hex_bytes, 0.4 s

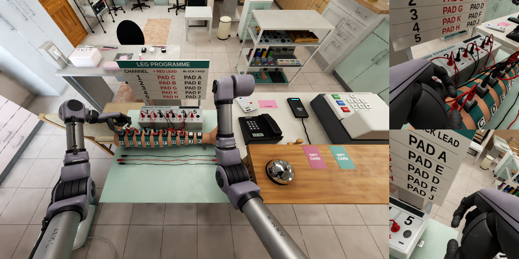R 111 508 451, -21 98 -5, 5 6 100, 9, tips 16 29 108, 22 63 109, 5 43 74, -11 40 66, -27 38 59. L -356 588 340, 50 77 -39, -44 -17 -88, 10, tips 16 -29 108, 22 -64 109, 5 -44 74, -11 -40 66, -27 -38 60. Base. Head 0 60. Camera 1579, 0 87 50, 100 0 0

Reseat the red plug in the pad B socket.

800800800800800800E7B8008008008008008008008008008008008008008008007BD7F4849800800800E57800800800800800800800800800800800800800800800800800800800800
